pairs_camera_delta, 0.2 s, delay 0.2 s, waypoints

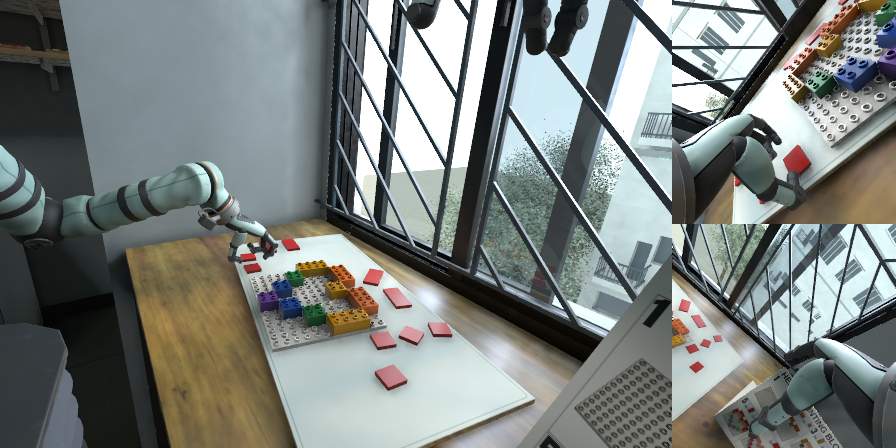R 85 -110 185, -5 94 33, 88 -11 47, 81, tips 13 -10 103, 18 89 104, 3 90 105. L -179 82 735, -6 94 34, -88 11 -46, 27, tips 13 -12 90, 13 -67 91, 5 -36 63. Camera 356, 5 -94 -33

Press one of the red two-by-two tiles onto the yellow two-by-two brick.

R: position x=+0 y=+0 z=+0 rotation rx=+0.0 ry=+0.0 rz=+0.0 thumb thumb_x=+0 thumb_y=+0 thumb_z=+0 | L: position x=-1 y=+18 z=+8 grip=-1 thumb thumb_x=+0 thumb_y=+0 thumb_z=+0 index index_x=+0 index_y=+0 index_z=+0
